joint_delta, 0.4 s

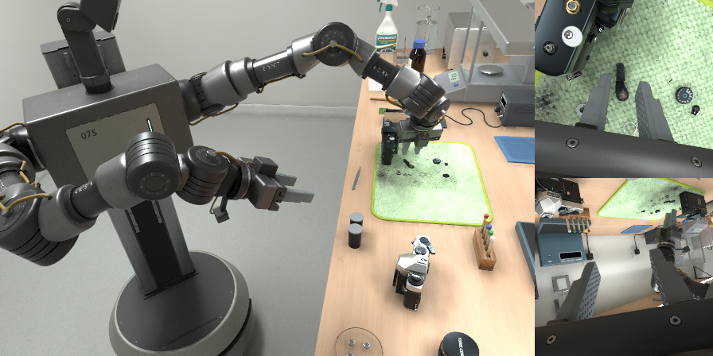R joints 92 -6 -64 68 -57 6 77, 549 248 249, 3 86 -51, -100 3 -1, 52. L joints -55 134 -3 61 -64 41 59, 390 746 60, -34 20 -92, 51 86 -1, 26. Torso joints 553. Camera 1049 -57 704, -73 35 -59, 50 86 -10

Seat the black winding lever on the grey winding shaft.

R500500500501500500500500 L421517504416479580549500
